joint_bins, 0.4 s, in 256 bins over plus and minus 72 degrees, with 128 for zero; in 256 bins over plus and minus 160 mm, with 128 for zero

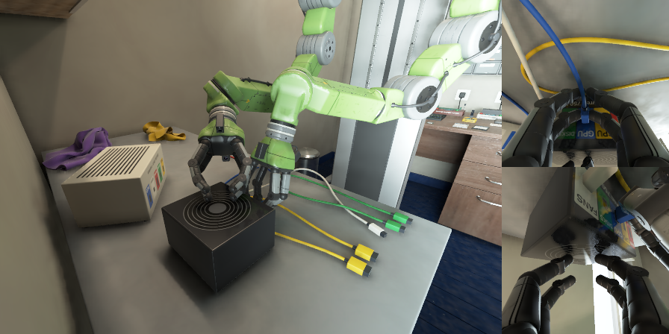R joints 0 0 32 70 61 -74 -120, 646 -55 117, 58 57 -58, -71 71 -1, 31, tips 19 -26 147, 18 22 147, -18 24 146, -18 -24 147. L joints -31 7 26 69 20 -98 -35, 556 -42 43, 38 -3 -92, 10 99 0, 0, tips 19 8 146, 18 -8 146, -18 -11 143, -18 11 142. Torso joints 748. Base. Camera 872 231 325, -67 -62 -41, -68 74 -2

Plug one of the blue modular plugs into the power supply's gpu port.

128 129 128 128 128 128 128 71 128 129 127 128 131 128 128 128 128 128 128 128 128 128 128 128 128 128 128 0 128 128 128 128 128 128 128 128 128 128 128 128 128 128 128 128
